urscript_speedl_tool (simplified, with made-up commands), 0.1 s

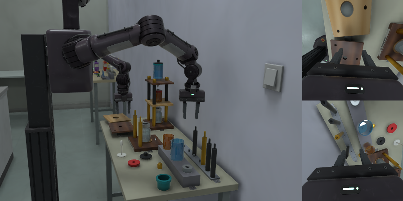R 185 371 1253, -1 100 0, -100 -1 0, 43. L -171 489 1729, 0 100 0, 96 0 27, 61. Base. Camera 602, 0 23 97, 100 -1 0

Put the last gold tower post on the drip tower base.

right: speedl(in_tool([0.119, -0.151, 0.070, -0.03, 0.01, -0.69]), a=5)
right: rq_move(154)
left: speedl(in_tool([-0.004, 0.002, -0.001, 0.00, 0.00, 0.00]), a=5)
left: rq_move(115)
set_base([0.000, 0.000, 0.00])
